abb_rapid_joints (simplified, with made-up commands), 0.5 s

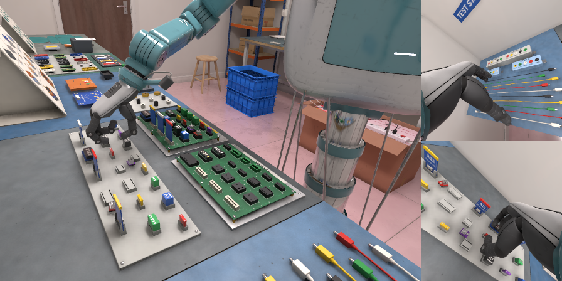R joints -14 47 3 101 20 -56 49, 374 -494 46, -1 2 -100, 84 -55 -2, 16, tips 17 25 107, 17 68 108, 6 44 74. L joints 71 32 -64 114 42 -98 67, 491 113 307, 0 0 -100, -100 0 0, 96, tips 15 12 123, 21 -106 124, 4 -106 125. Torso joints 427. Base. Camera 801 -83 356, -82 -33 -47, -40 91 5
T_ROB_R: MoveAbsJ [-14.2,47.2,2.9,101.2,20.1,-56.1,49.4], v10, fine, tool0;
T_ROB_R: g_MoveTo 15.9;
T_ROB_R: Set_thumb [17.3,25.0,106.5];
T_ROB_R: Set_index [17.5,68.2,108.2];
T_ROB_R: Set_middle [6.4,43.7,74.2];
T_ROB_L: MoveAbsJ [71.1,31.6,-63.8,113.6,42.0,-97.6,66.7], v10, fine, tool0;
T_ROB_L: g_MoveTo 96.0;
T_ROB_L: Set_thumb [15.2,12.0,123.1];
T_ROB_L: Set_index [21.2,-105.7,124.2];
T_ROB_L: Set_middle [4.1,-106.2,125.3];
Set_torso [427.0];
Set_base [0.0,0.0,0.0];

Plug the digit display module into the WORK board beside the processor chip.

T_ROB_R: MoveAbsJ [-4.6,48.6,-1.2,83.6,25.2,-46.8,41.7], v150, fine, tool0;
T_ROB_R: g_MoveTo 15.7;
T_ROB_R: Set_thumb [17.3,24.2,107.0];
T_ROB_R: Set_index [17.5,68.2,108.1];
T_ROB_R: Set_middle [6.5,43.8,74.0];
Set_base [0.1,0.0,0.0];
